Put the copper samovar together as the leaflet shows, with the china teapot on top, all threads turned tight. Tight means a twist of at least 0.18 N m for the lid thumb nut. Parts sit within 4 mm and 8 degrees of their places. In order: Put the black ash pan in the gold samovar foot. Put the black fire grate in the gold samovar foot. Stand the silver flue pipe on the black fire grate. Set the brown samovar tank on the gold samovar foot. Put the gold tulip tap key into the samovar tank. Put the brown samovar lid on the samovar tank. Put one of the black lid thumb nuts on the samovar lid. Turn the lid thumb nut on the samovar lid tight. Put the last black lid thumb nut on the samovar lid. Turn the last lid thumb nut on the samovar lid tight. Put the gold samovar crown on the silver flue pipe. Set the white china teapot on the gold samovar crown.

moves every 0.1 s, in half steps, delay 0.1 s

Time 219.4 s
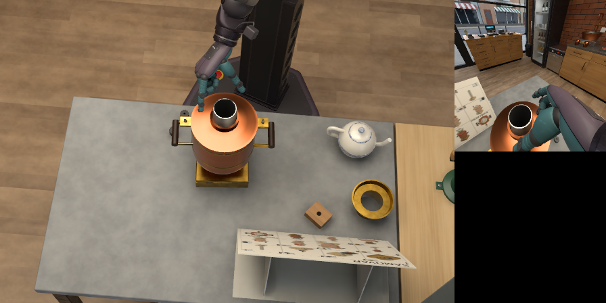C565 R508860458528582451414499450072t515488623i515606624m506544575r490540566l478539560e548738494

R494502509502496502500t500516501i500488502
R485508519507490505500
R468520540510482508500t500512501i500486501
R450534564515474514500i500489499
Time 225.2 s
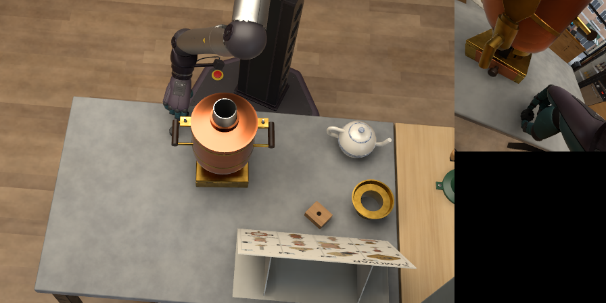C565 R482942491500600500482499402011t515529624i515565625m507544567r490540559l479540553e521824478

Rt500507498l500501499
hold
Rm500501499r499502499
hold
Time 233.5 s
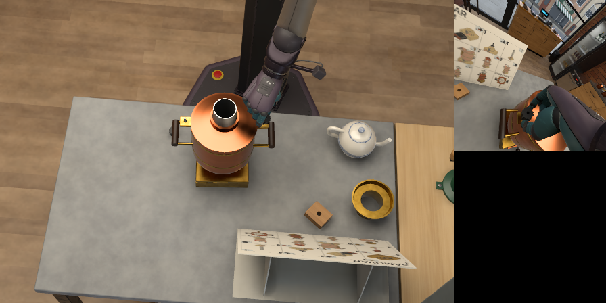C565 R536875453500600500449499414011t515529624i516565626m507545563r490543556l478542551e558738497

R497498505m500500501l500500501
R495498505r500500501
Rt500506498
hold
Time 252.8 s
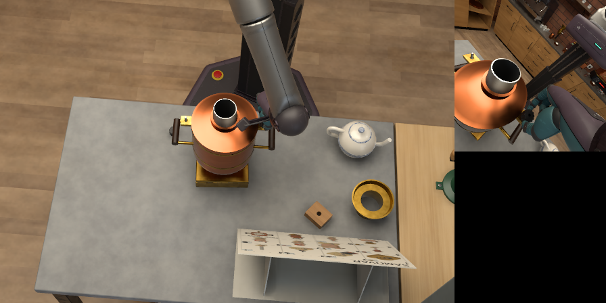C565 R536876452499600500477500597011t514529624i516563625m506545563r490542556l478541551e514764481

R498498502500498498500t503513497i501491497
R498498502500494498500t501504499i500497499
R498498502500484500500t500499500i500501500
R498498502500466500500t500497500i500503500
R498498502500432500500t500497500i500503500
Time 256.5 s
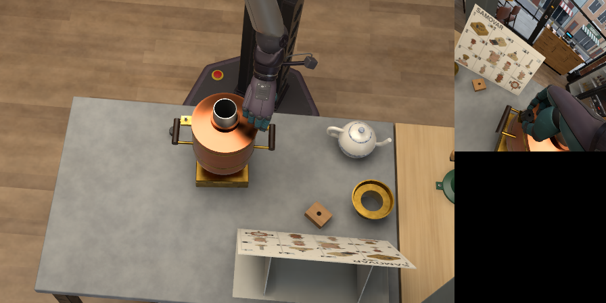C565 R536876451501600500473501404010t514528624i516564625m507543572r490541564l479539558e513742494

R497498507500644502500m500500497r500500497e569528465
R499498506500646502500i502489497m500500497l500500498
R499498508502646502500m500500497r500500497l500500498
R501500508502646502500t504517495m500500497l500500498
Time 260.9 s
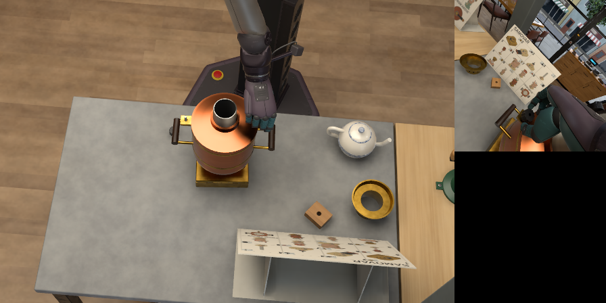C565 R536876452500600500519500402018t515524624i515570625m506544574r490541566l479539559e498744499

hold
R500498502t500505500i500497500
R500498500500502500500
Rt500505500i500496500
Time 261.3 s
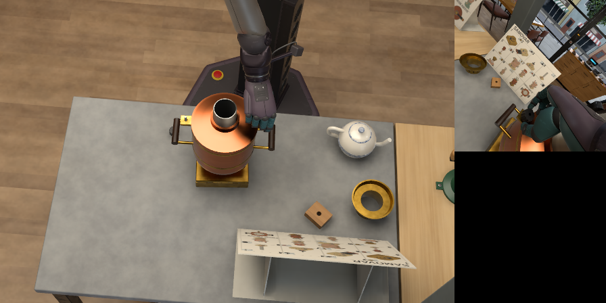C565 R536876452500600500519500402015t515526624i515569625m506544574r490541566l479539559e498744499

R500498500500506500500t500504500i500496500
R500498502500518500500t500499500
R500498502500538500500t500501500i499500500
R500500502500572500500t501508498i501495499m500500499r500500499l500500499e576492468
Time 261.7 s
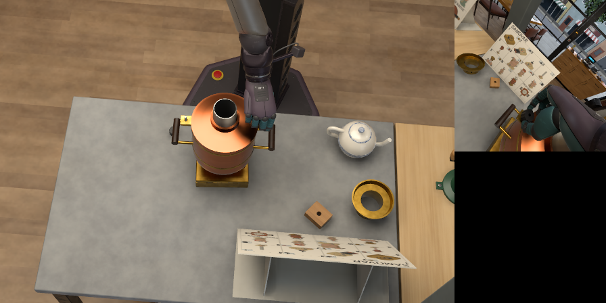C565 R536876451500600500514500401012t515527625i515566625m506544574r490541566l479539559e499744498

R500500502500604500500t501514496i501489497m500500497r500500497l500500497
R498498502500626500500t502517495i502486496l501500497
R498498502500638502500t503516495m500500497r500500497e610508458
R496498503500642502500t504517495i502486496m500500497r500500497l501501497
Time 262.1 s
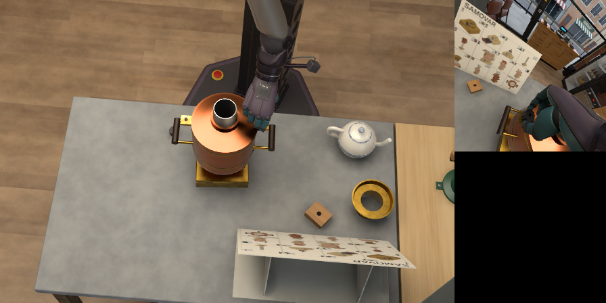C565 R536876451501600500464501407010t514529624i516564625m506544571r490541563l479539557e511743493

R499498504500644502500m500500497
R499498506500646502500m500500497r500500497
R499498508502646502500t503517495m500500497r500500497l500500498
R501498508502646502500
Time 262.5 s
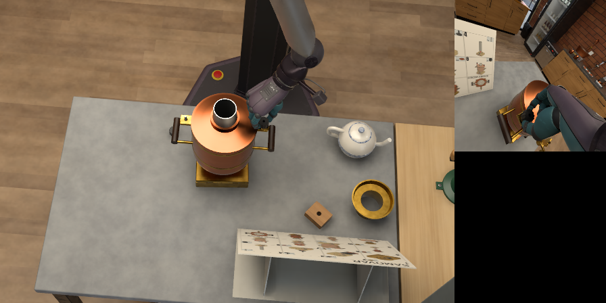C565 R536876451500600499406500465010t514529624i516564625m506544567r491540560l479540554e525748487

R501498506502646500500m500500497r499501497l500501498
R501500506502646500500
R499498506502646500500
R499498506502646500500m500501498r500501499l500501499
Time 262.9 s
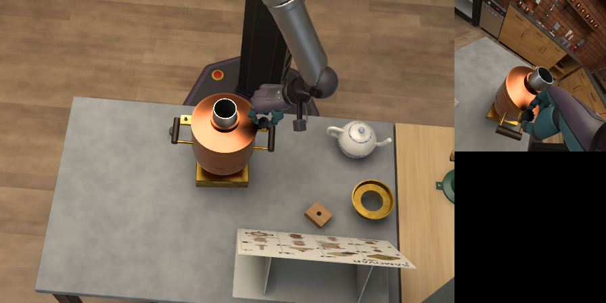C565 R536876451500600499405500530010t515529624i516564625m506544564r490541557l479541552e525754483

R499498506502644498500
R499498504502636498500
R499498504502622498500e439540499
R498498502502586500500
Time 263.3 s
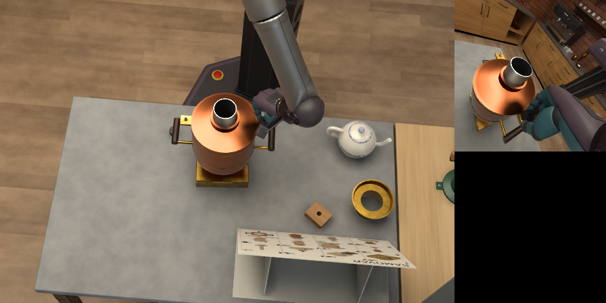C565 R536876452500600500449500586010t515529624i516564625m506545563r490542556l478542551e519761480

R498498502500552500500
hold
hold
hold
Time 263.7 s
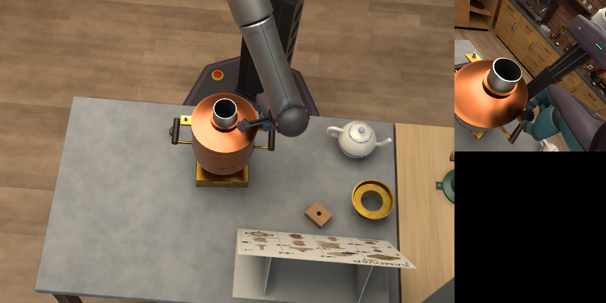C565 R536877452499600500477500597010t515529624i516564625m506545562r490542556l478542551e514765480

hold
R499498504500498500500t502513497i501490497r500501499
R499498504500494500500t501504499i500497499r500501500
R499498504500482500500t500499500i500501500r500499500
R498498502500466500500t500497500i500503500r500499500
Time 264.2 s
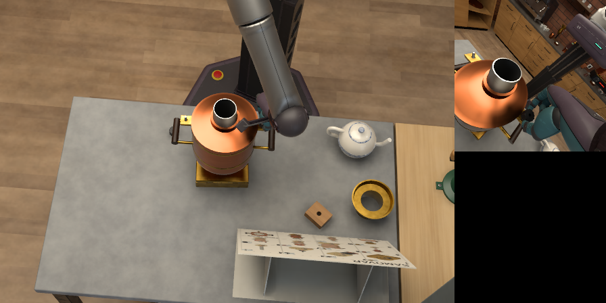C565 R536877452499600500477500597011t514529624i515564625m506545562r490543556l478542551e513765480

R498498502500432500500t500496500i500504500
R498498502500400500500
R500500502500374500500m500499502r500500502l500499501
R500498502500362500500m500499506r500499504l501497503
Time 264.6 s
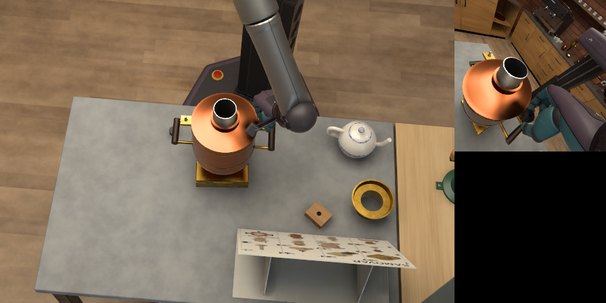C565 R536877452500600500451500587017t514525624i515568625m506545562r490542556l478542551e516763480

R500498502500358500500m500498507l500498505
R500498502500356500500i500501500m500499507r500499506
R500498502500356500500m500500502l500500502
R501496504500356500500m500500502r500500504l501500502
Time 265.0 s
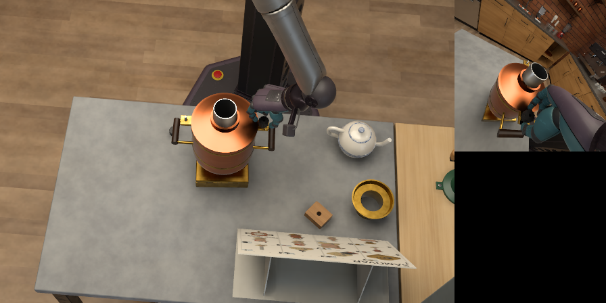C565 R536877451500600500405500532017t514524624i515569625m506543570r490540561l478539555e522756482

R501496504498356500500m500500502r500500502
R501498506498356500500r500500502l500500502
R503498506500356500500m500500502l500500502
R503498508500356500500m500501502e454464537
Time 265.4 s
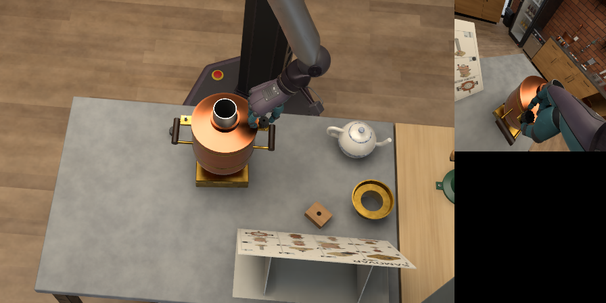C565 R535876451500600500409500459017t514524624i515570625m506543572r490540565l479539557e522748487

R501498508500356500500l500500502e428474539
R499498508500356500500l500500501e402486542
R499500508500362498500e386498546
R497498509500376500500e380508547
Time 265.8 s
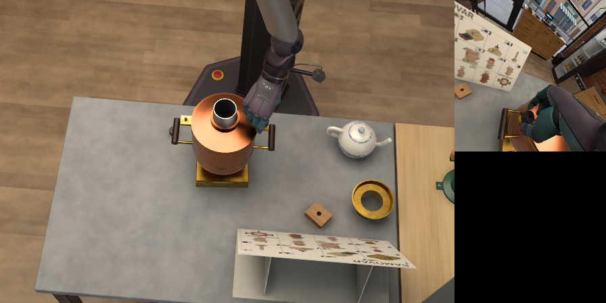C565 R536876451500600500462500407018t514524624i515570625m506543574r490540566l479539560e514743492

R495500509500412500500e403512539
R495498507e437510525
R496498503498478498500e466508514
R498498502
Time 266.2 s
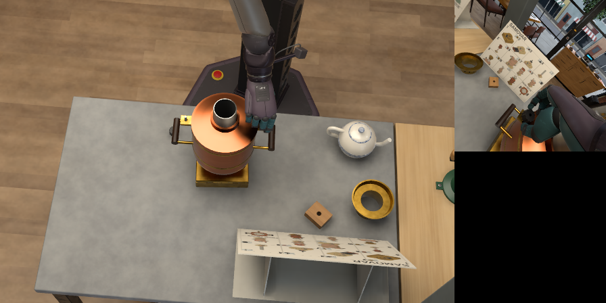C565 R536877452499600501517501401018t514524624i515570625m506544574r490540566l479539560e499744498

hold
hold
hold
Rt501505500i500496500
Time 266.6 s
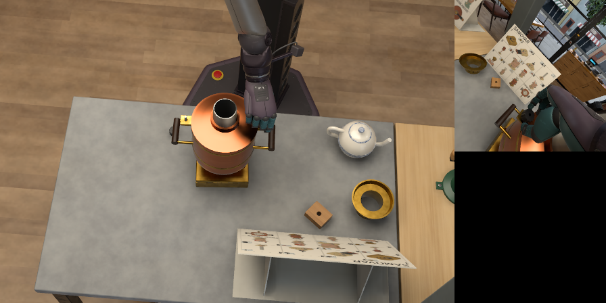C565 R536876452500600500519500402018t514524624i515570625m506544574r490540566l479539560e498744499

R500500502500502500500
Rt501505500i500496500
R500498500500506500500t500504500i500496500
R500498500500518500500t500499500i500498500
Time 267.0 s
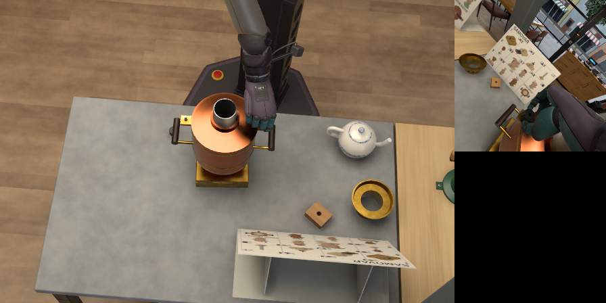C565 R536877452500600500519500402012t515528624i516567625m506544574r490540566l479539560e498745499

R500498500500538500500t500505499i500495499
R500500502500570500500t501512497i501490497m500500497r500500497l501500497
R498500502500602500500t502517495i502486496e605492459
R498498502500626500500m500500497r500500497
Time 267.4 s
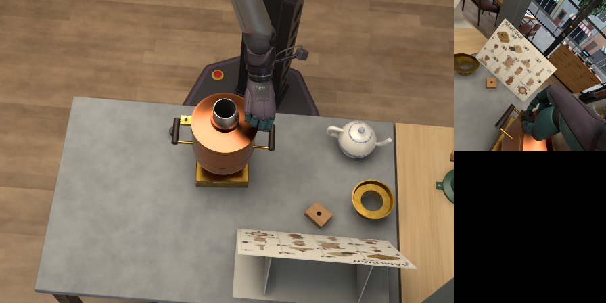C565 R536877451500600500503500400011t514528625i516565625m506544573r490540565l479539559e503744497

R498498502500640502500t503517495i502487496m500500497r500500497l501500497e608508459
R496498503500644502500m500500497r500500497
R497498505500646502500i501487496m500500497r500500497
R499498506502646502500t504517495m500500497r500500497l500500498
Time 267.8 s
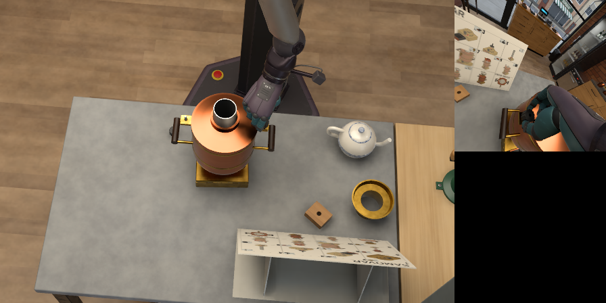C565 R536877451501600500440500420010t514529624i516564625m506544569r491540561l480539555e519744490

R499498508502646502500
R499498508502646502500m500500497r499501498l500501498
R499498508502646500500
R501498506502646500500
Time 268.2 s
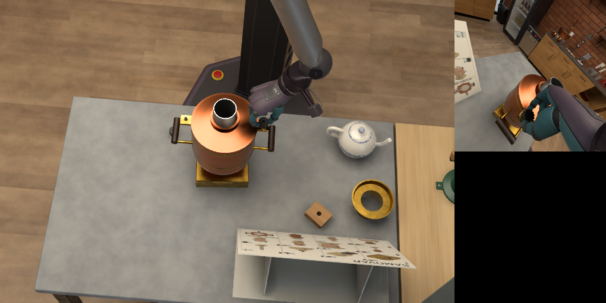C565 R536877451500600499401500483010t515529624i515564625m506544566r491540558l479539553e525750485

R501498506502646500500t501517495m500501498r500501499l500501499
R499498506502646500500
R499498506502644500500
R499498504502636498500r500501499l500501499
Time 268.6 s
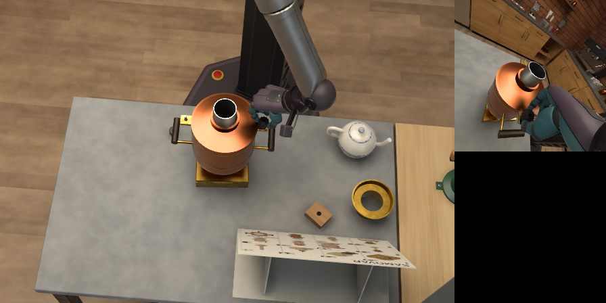C565 R536877451499600499417500556011t516529624i515564625m506545563r490541557l479541552e522758481

R499498504502622498500
R498498502500586498500
R498498502500550500500r499501499
R500498502500522500500
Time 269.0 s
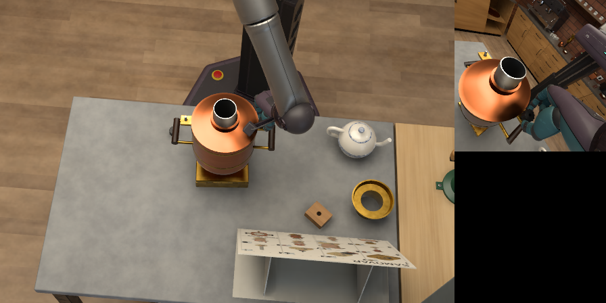C565 R536877452500600500468500595011t515529624i515564625m506545563r490542556l478542551e515764480

hold
hold
hold
R499498504500498500500t502513496i502490497
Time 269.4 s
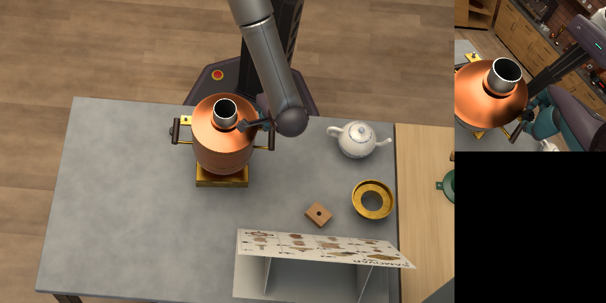C565 R536877452500600500477500597010t515529624i515565625m506545563r489542556l478542551e514765480

R499498504500494500500t500504499i500496499
R499498504500484500500t500499500i500501500
R499498504500466500500t500497500i500503500
R498498502500434500500t500497500i500504500
R498498502500400500500
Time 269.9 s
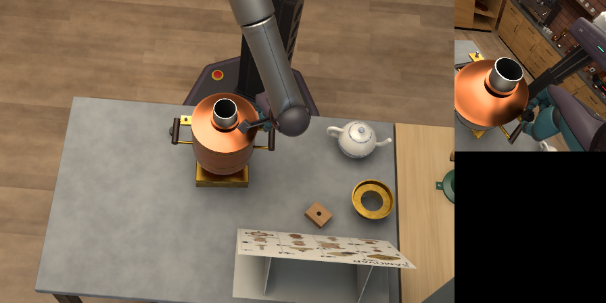C565 R536877452500600500471500596014t515527624i515566625m506545563r489542556l478542551e515764480

R498498502500374500500t500498500i500501500m500500501r500500501l500500501
R500498502500362500500m500499505r500500503l500498504
R500498502500358500500i500501500m500498507r500499504l500499503e541450515
R500498502500356500500i500501500m500498508r500498507l501498505
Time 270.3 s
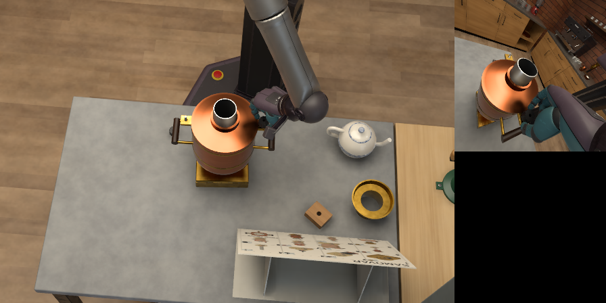C565 R536877452500600500418500558017t515524624i515569625m506544566r490542558l478541553e521758481

R500498502498356500500m500500503r500500504l500500503
R500498502498356500500m500500502r500501504l500500503
R503496504500356500500m500500502r500500502l500500502
R501496504500356500500m500500502r500500502
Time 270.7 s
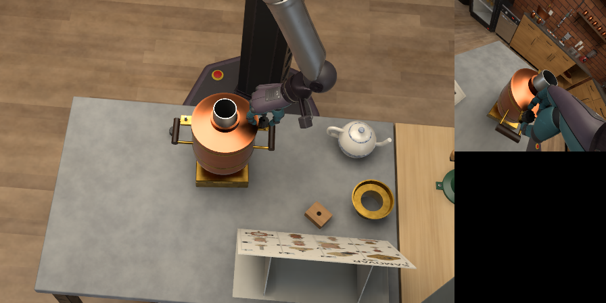C565 R535877451500600500400500495017t515524624i515570625m506543571r490542563l478540557e524752484

R503498506500356500500m500500502r500499501l501500501
R501498508500356500500m500501502r500499501l501500501
R501500508500356500500e429476535
R502498510500356500500r500499501e399488540
